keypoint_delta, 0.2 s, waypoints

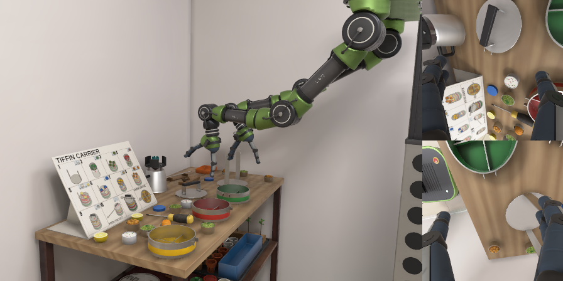R 162 354 1725, 0 100 0, -84 0 54, 126, tips 0 -75 146, 12 74 147, -12 74 147. L -44 353 1588, -40 88 26, 74 48 -47, 126, tips 0 75 145, 12 -74 147, -12 -74 147. Base. Camera 1342, 0 15 99, 100 -2 0

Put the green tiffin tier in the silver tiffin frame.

R505514501486500509514500491t500512500i500488500m500488500 L503502500489492504520509502t500488500i500512500m500512500
